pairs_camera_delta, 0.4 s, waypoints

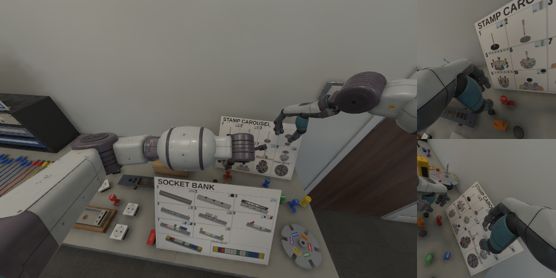R 322 -19 581, -1 74 67, -43 -61 67, 35, tips 22 30 153, 34 86 155, 9 86 154. L 77 115 672, 0 74 68, 40 62 -68, 32, tips 21 -32 153, 34 -84 155, 9 -84 154. Base. Head 0 42. Camera 1460, 0 -74 -67

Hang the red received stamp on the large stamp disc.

R: position x=+4 y=+1 z=-1 rotation rx=-0.3 ry=+0.2 rz=-0.2 grip=+1 thumb thumb_x=+0 thumb_y=+0 thumb_z=+1 index index_x=+0 index_y=+0 index_z=+0 | L: position x=+27 y=+39 z=+42 rotation rx=+0.0 ry=-1.4 rz=-1.3 grip=-1 thumb thumb_x=+0 thumb_y=+0 thumb_z=+0 index index_x=+0 index_y=+0 index_z=+0 middle middle_x=+0 middle_y=-1 middle_z=+0 | base forward=+0 left=+0 turn_left=+0.0
